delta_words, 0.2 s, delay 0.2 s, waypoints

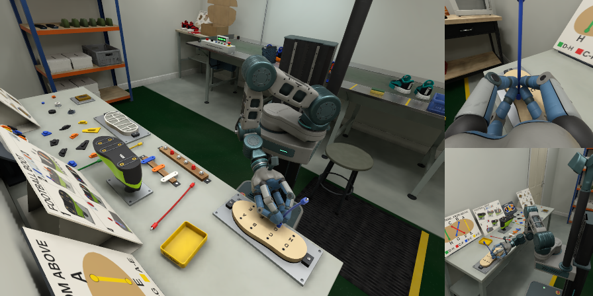R 211 536 446, 27 31 -91, -74 67 1, 11, tips 0 -14 157, 15 0 157, 0 15 157, -16 0 157. Base. Camera 609, 4 57 82, 100 -7 0

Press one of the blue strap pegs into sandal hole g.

R up 2 away 1 tipaway 0 open 15t500492501i507500501m500507501r494500501 B500500500
